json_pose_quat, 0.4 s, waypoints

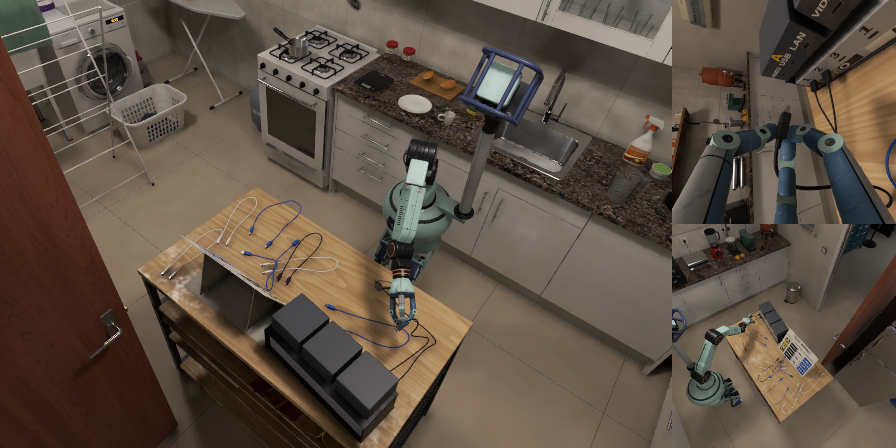R 634 338 211, 70 59 -40, -47 -5 -88, 4, tips 0 -15 146, 8 4 146, -2 6 142. Base. Camera 1502 632 1574, -57 -40 -72, -62 78 6
{"arm": {"position": [0.634, 0.338, 0.211], "rotation": [0.522, -0.705, 0.452, -0.163], "gripper": 0.004, "thumb": [0.000, -0.015, 0.146], "index": [0.008, 0.004, 0.146], "middle": [-0.002, 0.006, 0.142]}, "base": [0.000, 0.000, 0.000]}

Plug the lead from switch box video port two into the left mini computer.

{"arm": {"position": [0.716, 0.409, 0.162], "rotation": [0.667, -0.642, 0.326, -0.192], "gripper": 0.017, "thumb": [0.000, 0.008, 0.132], "index": [-0.020, -0.011, 0.123], "middle": [0.017, -0.010, 0.125]}}
